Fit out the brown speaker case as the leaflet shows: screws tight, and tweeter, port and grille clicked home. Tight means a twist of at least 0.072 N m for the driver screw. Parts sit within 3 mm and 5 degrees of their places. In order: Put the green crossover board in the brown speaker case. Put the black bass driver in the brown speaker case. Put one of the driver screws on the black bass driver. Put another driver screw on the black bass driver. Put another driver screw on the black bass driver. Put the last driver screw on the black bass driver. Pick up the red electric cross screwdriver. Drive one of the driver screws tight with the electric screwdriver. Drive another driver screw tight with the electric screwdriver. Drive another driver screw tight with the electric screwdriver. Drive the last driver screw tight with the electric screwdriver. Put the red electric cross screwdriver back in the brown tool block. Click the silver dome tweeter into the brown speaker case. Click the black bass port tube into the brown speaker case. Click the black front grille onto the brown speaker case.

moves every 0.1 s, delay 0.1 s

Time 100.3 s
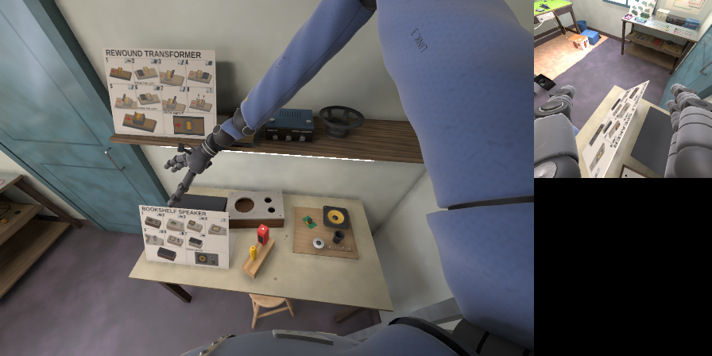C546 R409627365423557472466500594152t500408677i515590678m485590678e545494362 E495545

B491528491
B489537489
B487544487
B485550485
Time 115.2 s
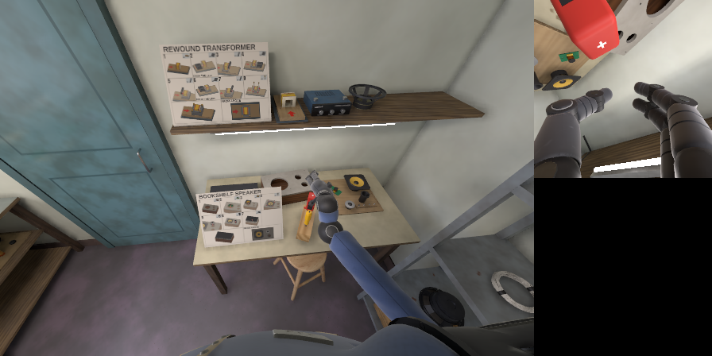C545 R565677415515544589423449538035t500471676i515527678m485528678e616679252 E495545

R538509534483504499500e471509527
R537510534481503500500e447519529
R535513531481503501500e430521536
R531516528482502502500e427515543
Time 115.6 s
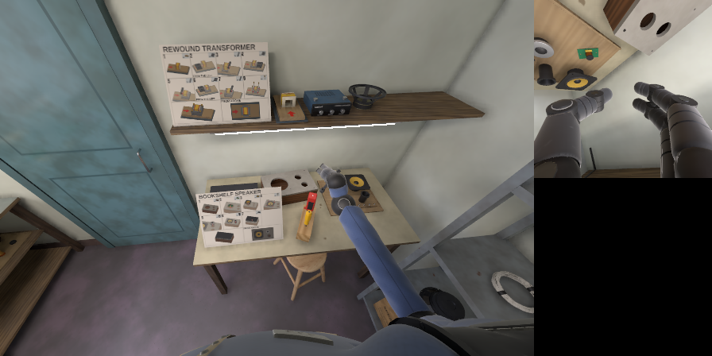C545 R582683430522563574425462554035t500471676i515527678m485528678e607681265 E495545

R528518527482502504500e437504551
R526519526481502504500e455492556
R525523525481502504500
R523526523482501505500
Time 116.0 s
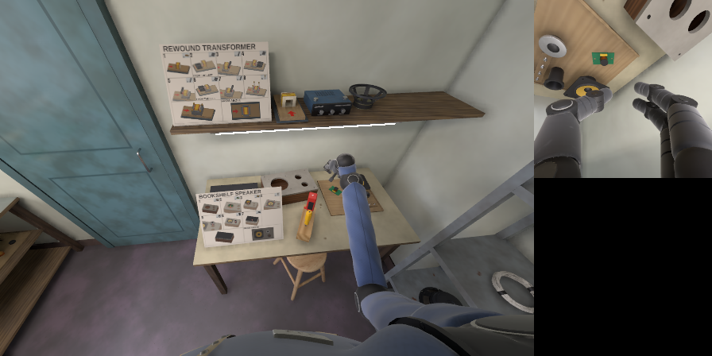C545 R596692442519583553428475565035t500471676i515527678m485528678e581684285 E495545

R521528521482501506500
R517529518482502506500
R513530514482501505500
R511531511482501506500
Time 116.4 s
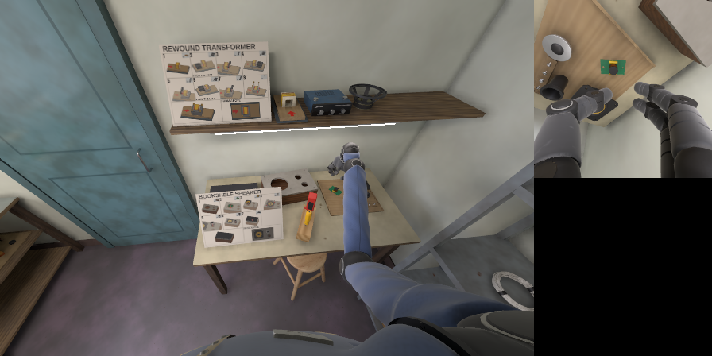C546 R605706450511595528431487571035t500471676i515527678m485528678e574674307 E495545

R508532508485501506500
R505532506487501505500
R503525502492501503500
R501514500497500502500
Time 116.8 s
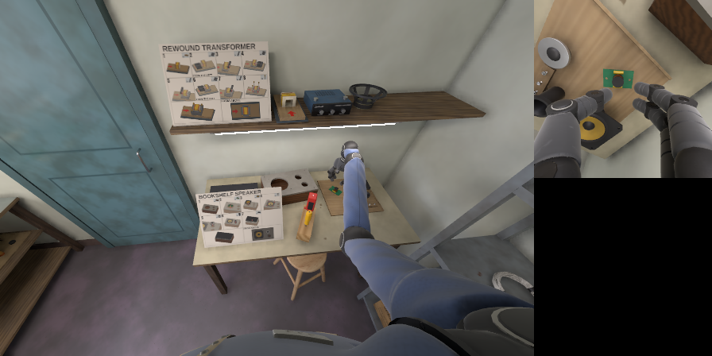C546 R608722453502600504432499574035t500471676i515527678m485528678e576662324 E495545

R499508498499500501500
R499504499
R499502499500500500500
hold
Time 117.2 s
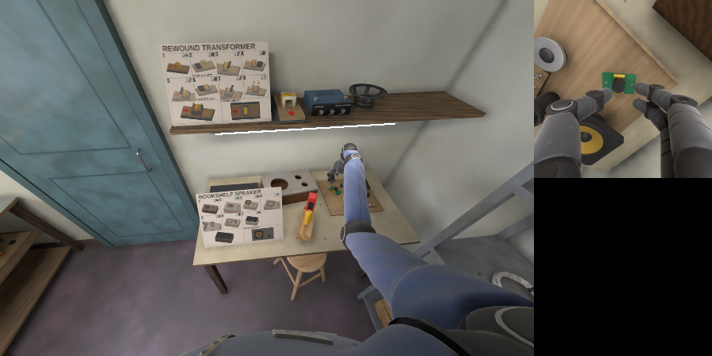C546 R609727454500600500433500574035t500471676i515527678m485528678e576659327 E495545

R500498500
hold
hold
hold
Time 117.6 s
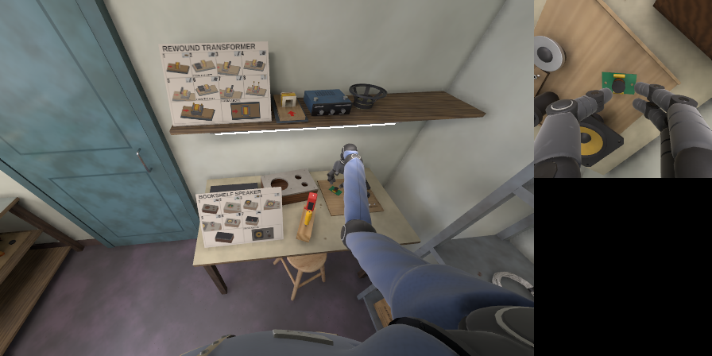C546 R609728454500600500433500574035t500471676i515527678m485528678e577659327 E495545

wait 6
R499496499
hold
hold
hold
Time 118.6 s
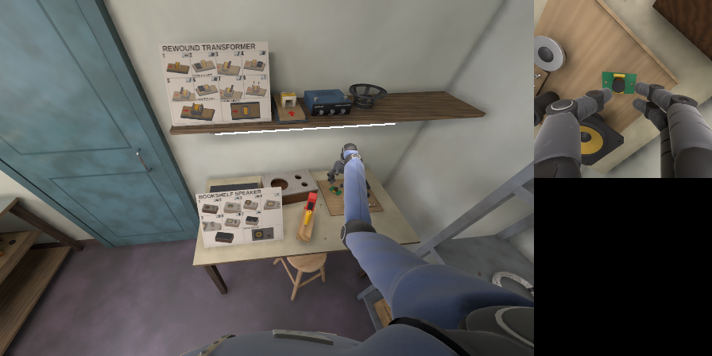C546 R609727454500600500433500574035t500471676i515527678m485528678e576659327 E495545

R502505496
R504511492500501500500
R503514492
R501514496
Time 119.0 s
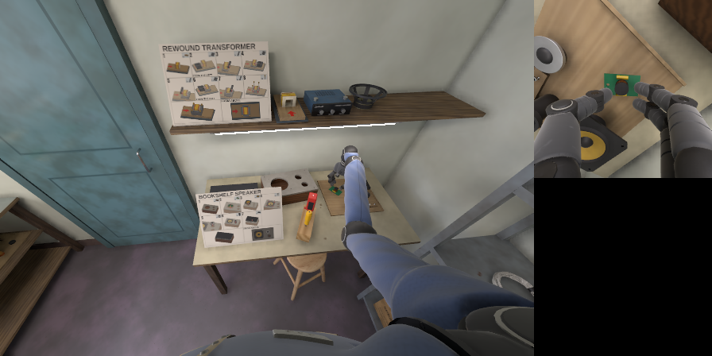C546 R610731452500600500433500574035t500471676i515527678m485528678e577660326 E495545

R500512498
R499508499
R499504498
hold
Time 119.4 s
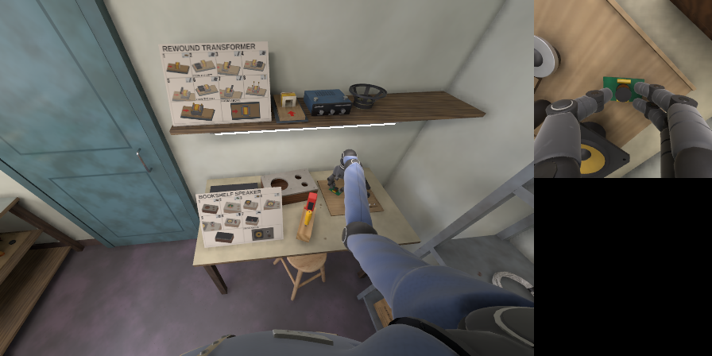C546 R610736452500600500433500574035t500471676i515527678m485528678e578660325 E495545

hold
hold
Rt500504500i500497500m500496500
Ri500496500m500495500
Rt500504500m500495500
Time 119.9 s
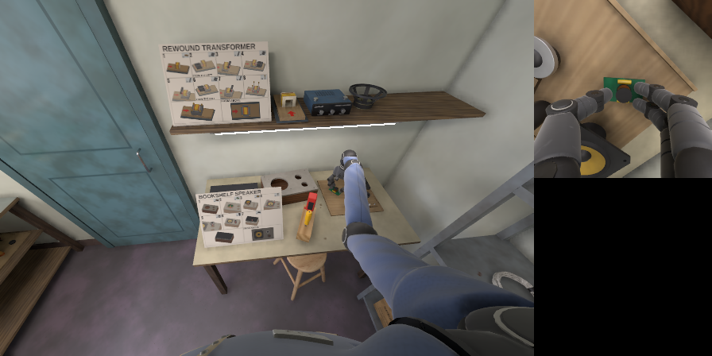C546 R611737451500600500433500574034t500471676i515527678m485528678e578660325 E495545

Rt500504500i500496500m500495500
Rt500504500i500496500m500495500
Rt500504500m500495500
Rt500504500i500496500m500495500
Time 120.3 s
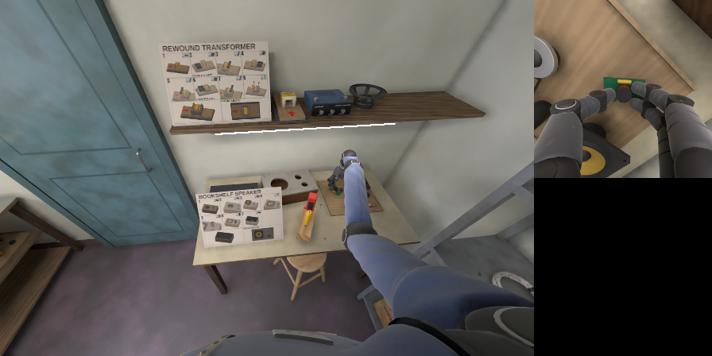C546 R611737451500600500433500574023t500476676i515522678m485521678e578660325 E495545

Rt500499500i500496501m500499500
hold
Rt500503499i500500499m500497499
Ri500501499
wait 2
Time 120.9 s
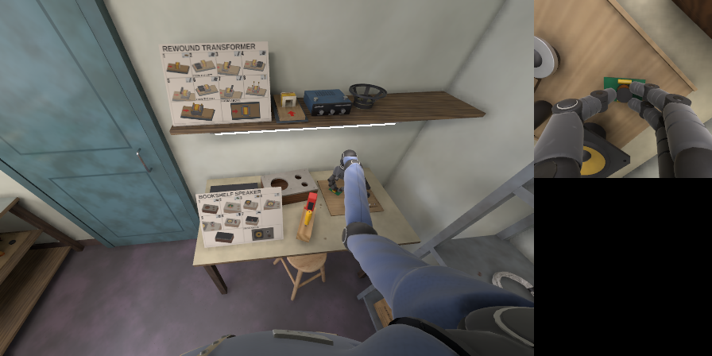C546 R611737451500600500433500574020t500478677i515520678m485519678e578660325 E495545

R499490499
R499482499500501500500i500499499
R498473498500506500500
R496466497500511500500
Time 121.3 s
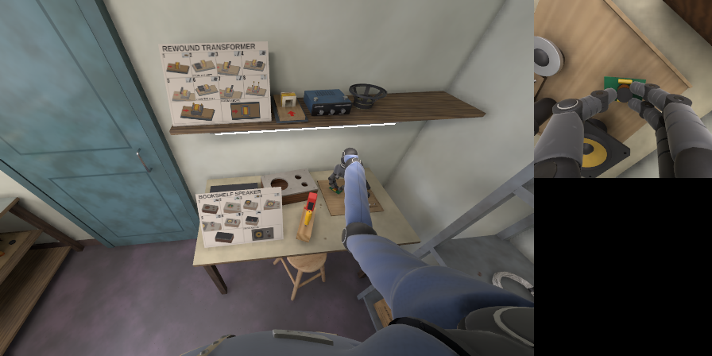C546 R611732451500600500435500576019t500478677i515521678m485519679e577660325 E495545

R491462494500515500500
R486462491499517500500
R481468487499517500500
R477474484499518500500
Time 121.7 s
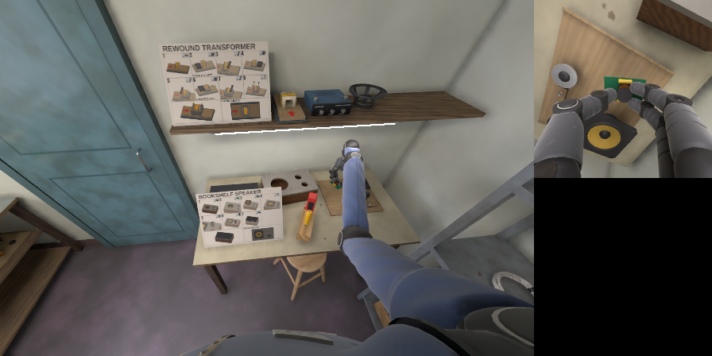C546 R606717449500600501454500589019t500478677i515521677m485519679e574663323 E495545

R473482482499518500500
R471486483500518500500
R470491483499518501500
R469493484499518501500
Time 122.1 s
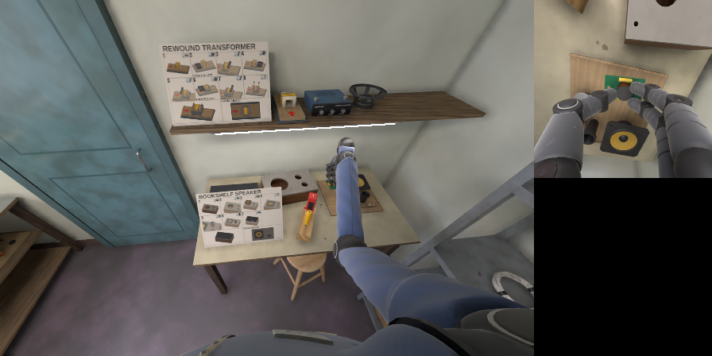C546 R595710442500600501479499598017t500479676i515520677m485518678e570669317 E495545

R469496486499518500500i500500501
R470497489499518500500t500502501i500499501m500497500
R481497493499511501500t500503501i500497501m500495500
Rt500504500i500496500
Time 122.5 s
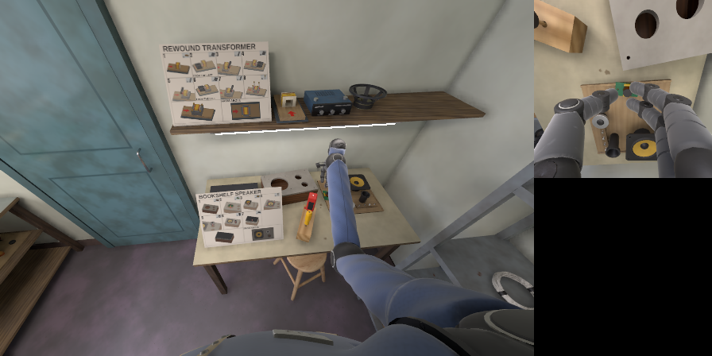C546 R583708437500600500506500600014t500481676i515520678m485516678e567672312 E495545

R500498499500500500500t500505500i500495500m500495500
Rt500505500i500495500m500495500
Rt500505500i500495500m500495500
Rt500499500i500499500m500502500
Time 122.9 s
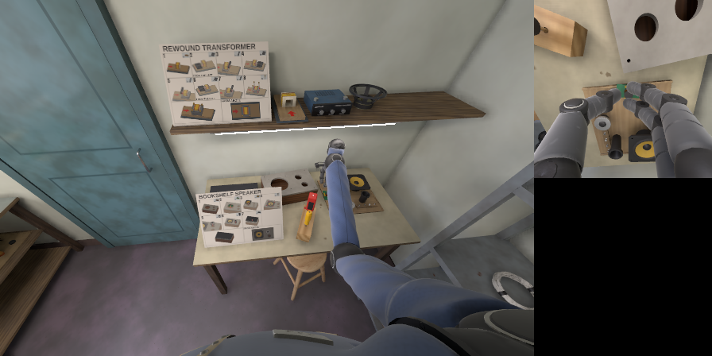C546 R582708437500600500507500600003t500487677i515514678m485510678e567673311 E495545

R500495499t500488500i500510500m500514500
R501492500t500483500i500515500m500519500
R508499504500500501500t500486500
R517511508500500503500
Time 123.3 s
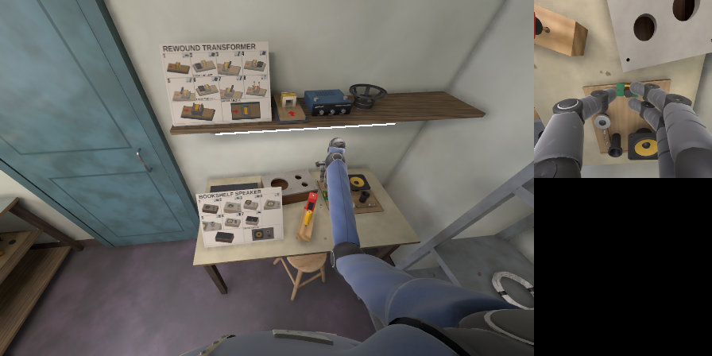C546 R583707437500600500506500600025t500475677i515523678m485522678e567672312 E495545

R525521508500500504500
R529526506501499506500
R525529503501499506500
R515530499501499505500
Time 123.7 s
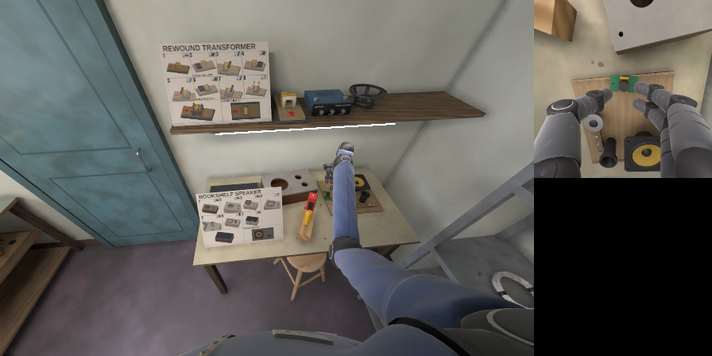C546 R594717441491600500506501600035t500471677i515528678m485528678e566670316 E495545

R507525498501500503500
R502516498
R500507499
hold
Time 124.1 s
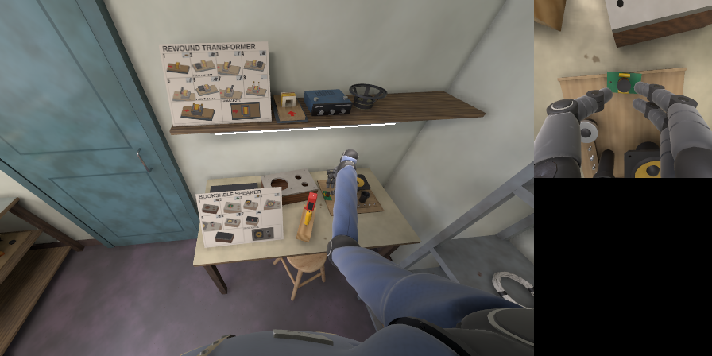C546 R597728440487599500506501600035t500471677i515528678m485528678e564669317 E495545

hold
hold
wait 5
R496505499500500499500
R492511499500500498500
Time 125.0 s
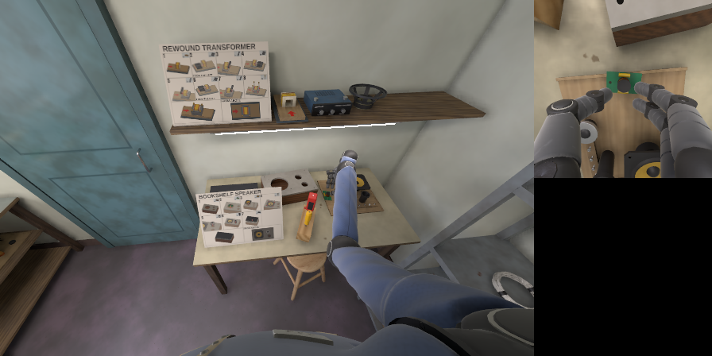C546 R597728441488599500506500600035t500471677i515528678m485528678e564669316 E495545

R493513499500500498500
R497511499
R498510498
R498508499
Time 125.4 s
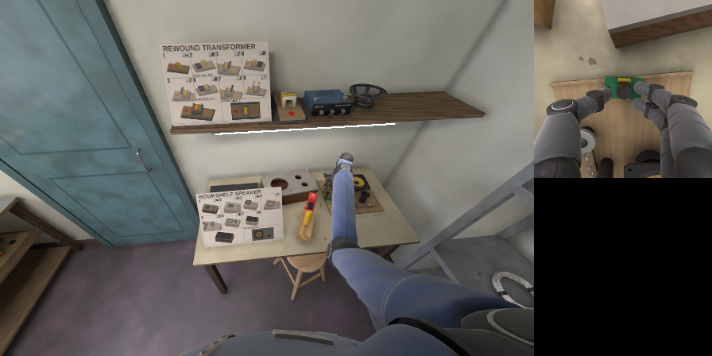C546 R595734441490599500506501600035t500471677i515528678m485528678e564670316 E495545

hold
hold
hold
hold
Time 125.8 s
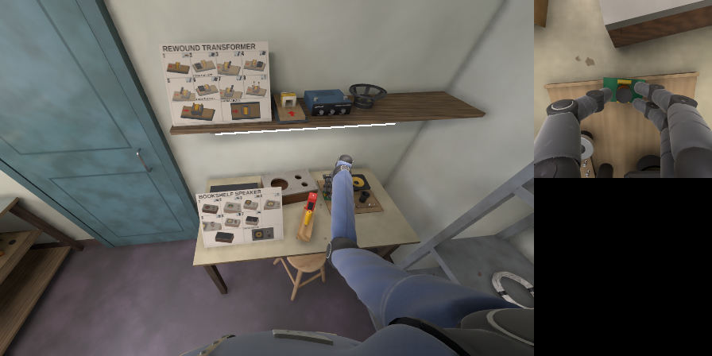C546 R595736441490599500506501600035t500471677i515528678m485528678e563670315 E495545

Rt500505500i500495500m500495500
hold
Rt500505500i500495500m500495500
Rt500505500i500495500m500495500
Rt500505500i500495500m500495500
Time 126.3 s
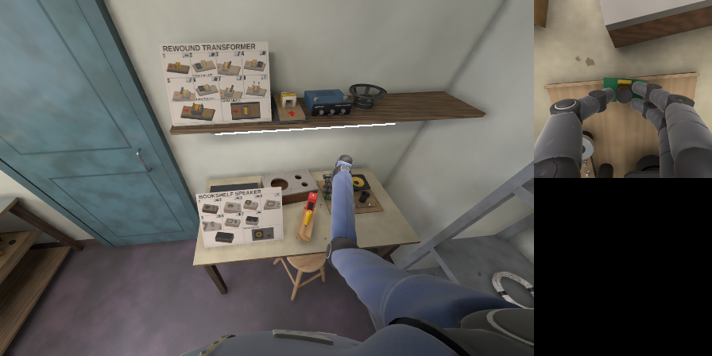C546 R595736441490599500506500600026t500475677i515523678m485524678e563670315 E495545

Rt500505500i500495500m500495500
Rt500500499i500495500m500499500
Rt500503499i500499499m500498499
hold
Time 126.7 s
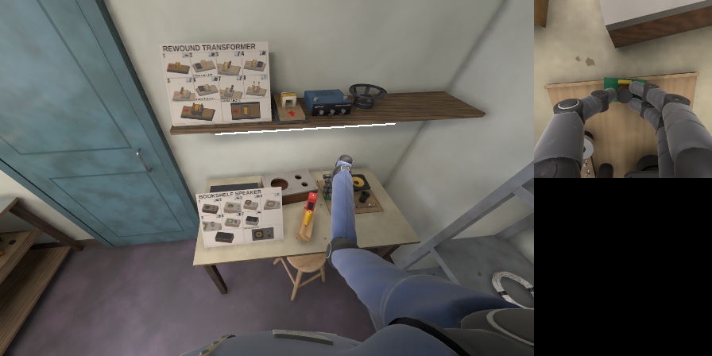C546 R595736441490599500506500600020t500477677i515519679m485521679e563670315 E495545

hold
hold
R499491499
R499482498500501500500
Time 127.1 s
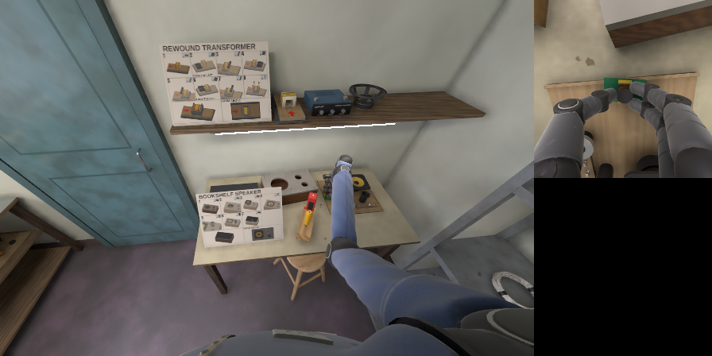C546 R595736440490599500506501600019t500478677i515520678m485521678e563670315 E495545

R498473498500504500500
R496466498499508499500
R489459497498512499500
R481456496498515499500
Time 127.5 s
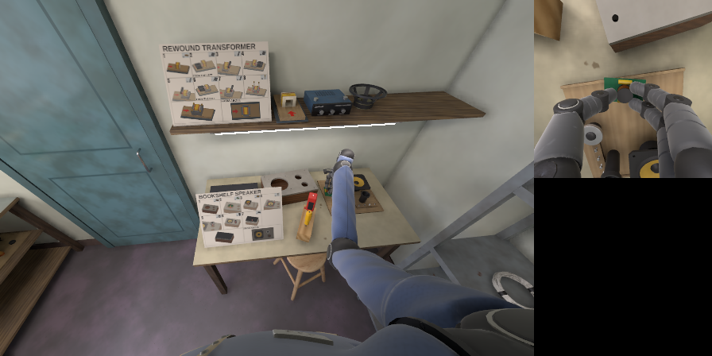C546 R594724440491600500514501599019t500479677i515520678m485521678e564671315 E495545

R470462494498516499500
R463470492498517499500
R459480490498518499500
R457487489498518499500
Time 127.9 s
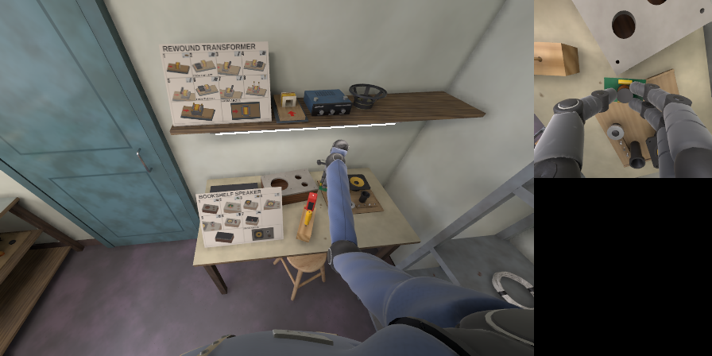C546 R581709438493600500539502592019t500479677i515520678m485521678e564672313 E495545

R457492486498518500500
R458494486499518500500
R458496491499517500500
R458497498498517499500
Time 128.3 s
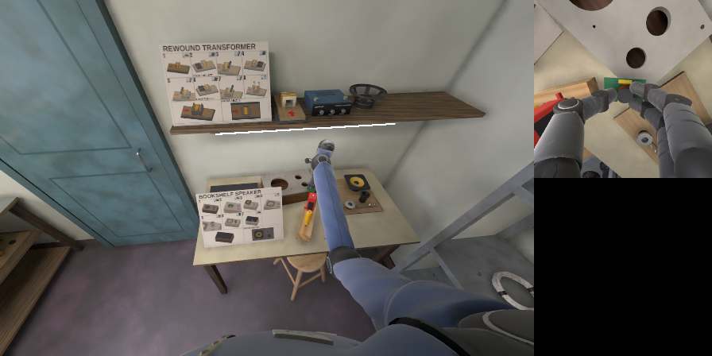C546 R563706433495600501562502578019t500479677i515520678m485521678e564674309 E495545

R457497505498518499500
R457498510499518499500
R457498513500517500500
R456499513500517500500
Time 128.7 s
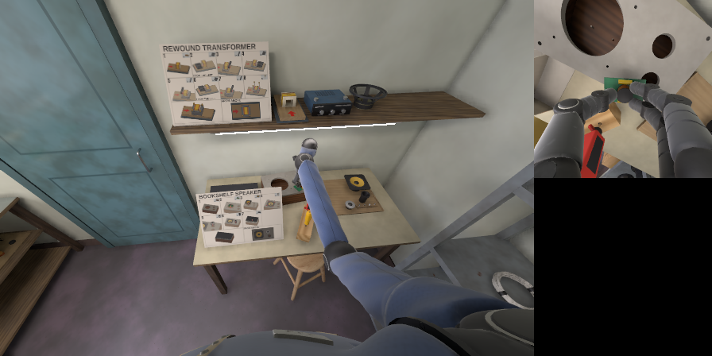C546 R545706436498600499581502558019t500479677i515520678m485521678e561672313 E495545

R455499514500518499500
R454500515500518499500
R456500515500516499500
R462502514501513499500
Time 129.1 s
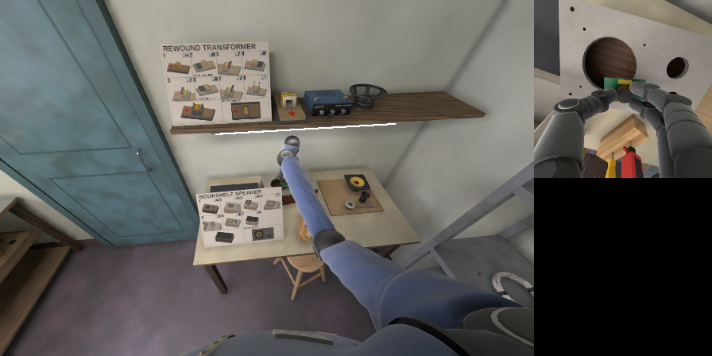C546 R525707443499600499594501535019t500479677i515520678m485521678e552666321 E495545

R472505510501509500500
R484505505501506500500
R493502501
R498499499
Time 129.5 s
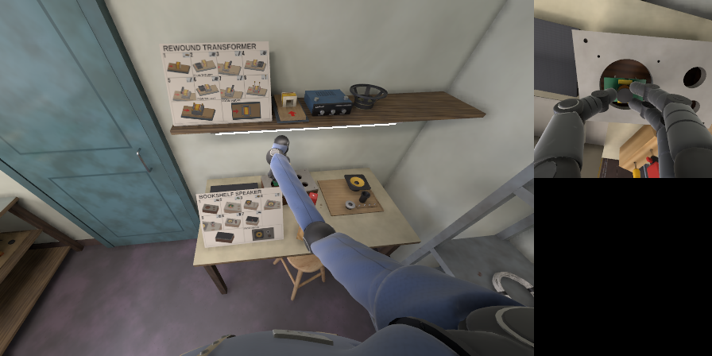C546 R515710447500600499597500523019t500479677i515520678m485521678e544662326 E495545

hold
hold
hold
hold
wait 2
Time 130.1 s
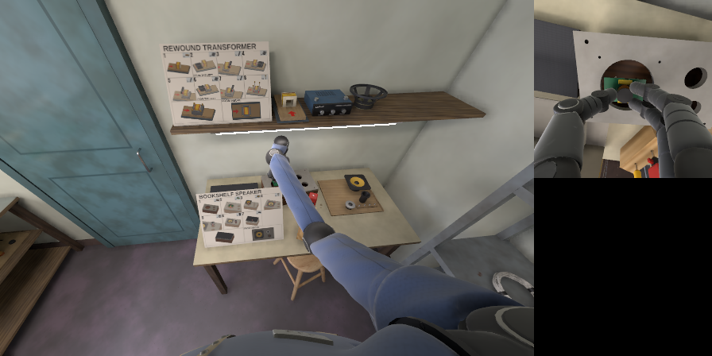C546 R515710447500600500597500523019t500479677i515520678m485521678e543662326 E495545

hold
hold
hold
R500498499
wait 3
R502502500500501500500
R504507500500502500500
R503511500
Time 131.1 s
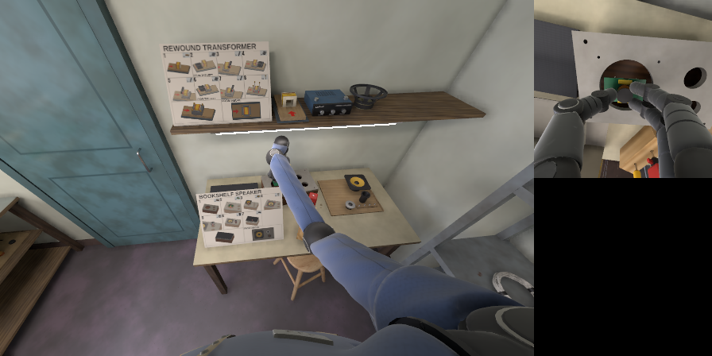C546 R516711447500600500597500522019t500479677i515520678m485521678e543662326 E495545

R500513499
R499514499
R499514499
R500514499
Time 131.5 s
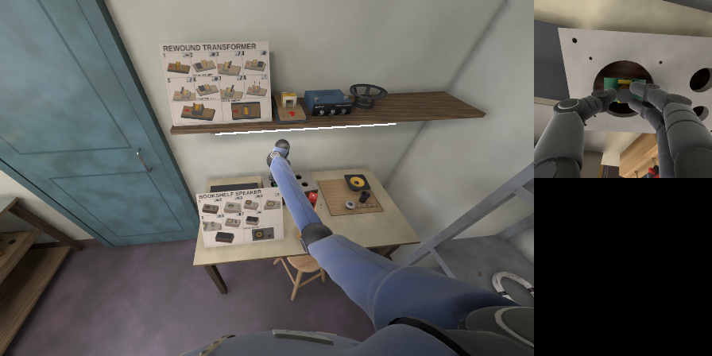C546 R517717447500600499598500521019t500479677i515520678m485521678e540663325 E495545

R499514498
R499511499
R499509498
R499506499
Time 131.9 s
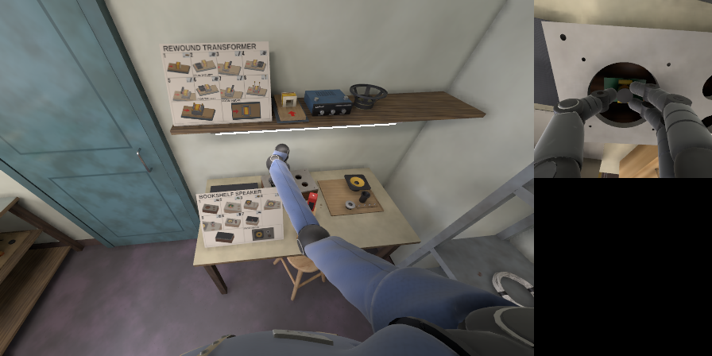C546 R517724447500600499598500521019t500479677i515520678m485521678e537663324 E495545

R499504499
hold
hold
hold
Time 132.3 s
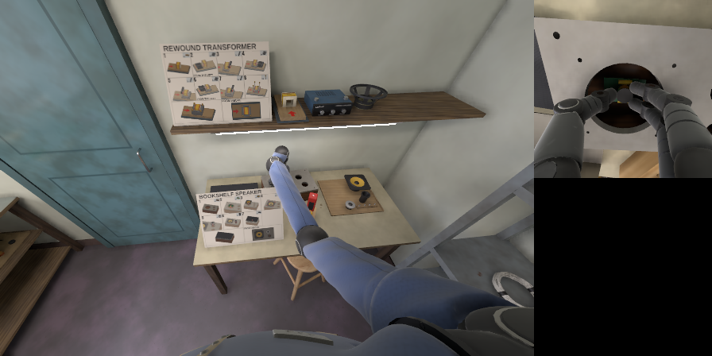C546 R517726447500600500598500521019t500479677i515520678m485521678e536663324 E495545

hold
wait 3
R500498499500501500500
R500498498500502500500
hold
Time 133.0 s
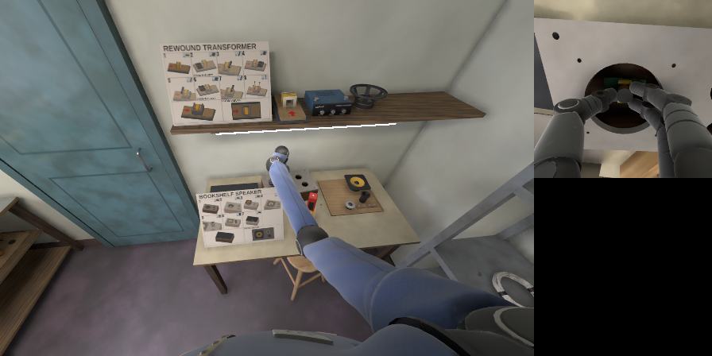C546 R517726447500600500598500520019t500479677i515520678m485521678e537663324 E495545

hold
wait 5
R499499498
R499499498500499500500
hold
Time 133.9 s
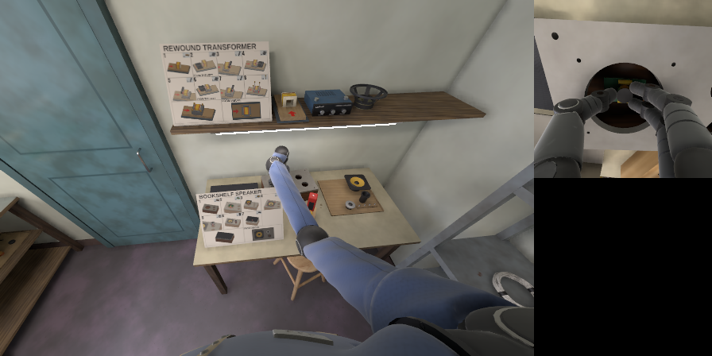C546 R517726447500600500598500520019t500478677i515520678m485520678e537663324 E495545

R499498499
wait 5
Rt500501500i500499500m500499500
Rt500499500i500499500m500499500
Rt500498500i500502500m500502500
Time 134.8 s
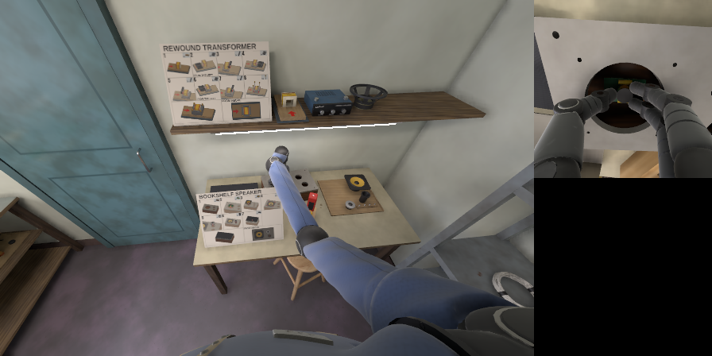C546 R517726447500600500598500521019t500478677i515520678m485521678e537663324 E495545

Rt500497500i500503500m500503500
Rt500496500i500505500m500505500
hold
Rt500495500i500505500m500506500
